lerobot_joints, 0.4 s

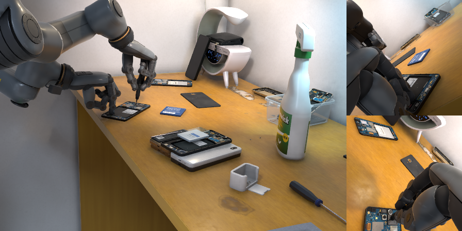R joints 9 22 -36 98 -5 -64 50, 555 -143 63, 1 0 -100, 100 -9 1, 0, tips 17 38 122, 24 53 124, 6 55 124, -14 43 56. L joints 10 1 -66 65 -66 -46 97, 464 -154 16, 46 -13 -88, -85 23 -48, 0, tips 23 -44 81, 23 -40 120, 6 -44 75, -13 -40 67. Torso joints 722. Base. Camera -174 -1048 377, 65 68 -32, 73 -68 4
{"right_j1.pos": 8.7, "right_j2.pos": 22.1, "right_j3.pos": -36.0, "right_j4.pos": 97.5, "right_j5.pos": -4.7, "right_j6.pos": -64.4, "right_j7.pos": 49.9, "right_grip.pos": 0, "right_thumb_x.pos": 16.6, "right_thumb_y.pos": 38.2, "right_thumb_z.pos": 122.4, "right_index_x.pos": 24.0, "right_index_y.pos": 52.9, "right_index_z.pos": 123.7, "right_middle_x.pos": 5.6, "right_middle_y.pos": 55.5, "right_middle_z.pos": 124.2, "right_ring_x.pos": -13.6, "right_ring_y.pos": 43.1, "right_ring_z.pos": 56.3, "left_j1.pos": 10.4, "left_j2.pos": 1.1, "left_j3.pos": -66.0, "left_j4.pos": 65.2, "left_j5.pos": -66.3, "left_j6.pos": -45.5, "left_j7.pos": 97.5, "left_grip.pos": 0, "left_thumb_x.pos": 23.5, "left_thumb_y.pos": -43.9, "left_thumb_z.pos": 80.7, "left_index_x.pos": 22.9, "left_index_y.pos": -39.9, "left_index_z.pos": 120.1, "left_middle_x.pos": 5.6, "left_middle_y.pos": -43.7, "left_middle_z.pos": 75.1, "left_ring_x.pos": -13.1, "left_ring_y.pos": -40.5, "left_ring_z.pos": 66.6, "t1.pos": 722.4, "forward.pos": 0.0, "left.pos": 0.0, "turn_left.pos": 0.0}

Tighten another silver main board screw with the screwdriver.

{"right_j1.pos": 9.0, "right_j2.pos": 22.7, "right_j3.pos": -35.6, "right_j4.pos": 99.1, "right_j5.pos": -2.9, "right_j6.pos": -65.4, "right_j7.pos": 48.4, "right_grip.pos": 0, "right_thumb_x.pos": 16.9, "right_thumb_y.pos": 58.5, "right_thumb_z.pos": 114.2, "right_index_x.pos": 24.0, "right_index_y.pos": 45.2, "right_index_z.pos": 120.9, "right_middle_x.pos": 5.6, "right_middle_y.pos": 37.6, "right_middle_z.pos": 114.2, "right_ring_x.pos": -13.5, "right_ring_y.pos": 43.2, "right_ring_z.pos": 56.3, "left_j1.pos": 10.7, "left_j2.pos": 0.9, "left_j3.pos": -66.1, "left_j4.pos": 63.9, "left_j5.pos": -66.4, "left_j6.pos": -45.4, "left_j7.pos": 98.0, "left_grip.pos": 0, "left_thumb_x.pos": 23.5, "left_thumb_y.pos": -43.9, "left_thumb_z.pos": 79.9, "left_index_x.pos": 22.9, "left_index_y.pos": -38.6, "left_index_z.pos": 119.3, "left_middle_x.pos": 5.6, "left_middle_y.pos": -43.6, "left_middle_z.pos": 75.6, "left_ring_x.pos": -13.1, "left_ring_y.pos": -40.5, "left_ring_z.pos": 66.5, "t1.pos": 721.8, "forward.pos": 0.0, "left.pos": 0.0, "turn_left.pos": 0.0}
